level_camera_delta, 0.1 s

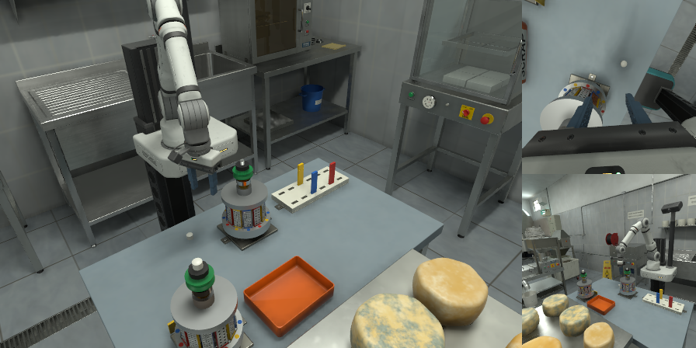R -184 596 863, 0 100 1, -89 0 46, 56. Base. Camera 777, -2 54 84, 100 4 0

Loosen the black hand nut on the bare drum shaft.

R524465503500538500500 B500500500
